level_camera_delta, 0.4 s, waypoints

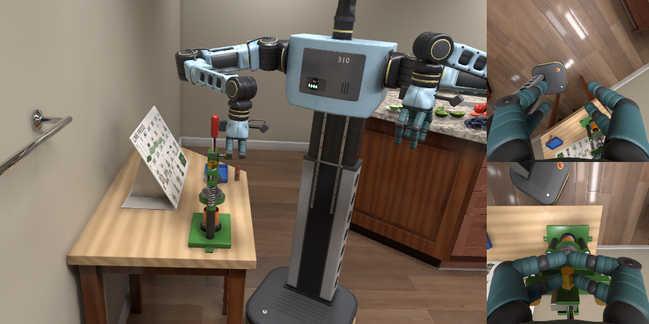R 0 440 1052, -4 100 0, 4 0 -100, 0, tips 19 -9 105, 19 7 105, -19 14 108, -19 -14 108. L 441 288 907, 1 100 1, -63 1 -78, 54, tips 18 35 131, 19 -35 131, -19 -36 131, -19 35 131. Base. Camera 1455, 2 39 92, 100 -6 0

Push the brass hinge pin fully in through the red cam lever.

R490500499t500500501i500500500m500493495r500507495 L500500500500500500500i500500500m500501500r500500500 B500500500
